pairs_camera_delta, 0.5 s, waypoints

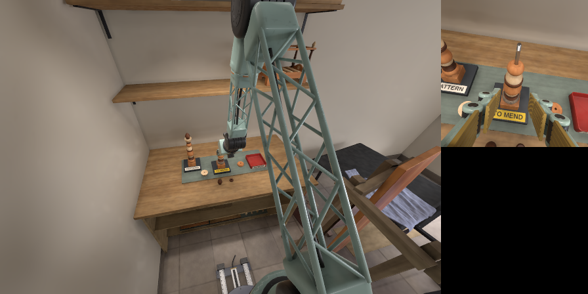R 25 40 1044, -13 20 97, 98 -14 16, 55. Base. Camera 934, 0 -78 -63

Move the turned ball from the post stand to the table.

position x=-9 y=-22 z=+4 rotation rx=+0.2 ry=-0.4 rz=+0.0
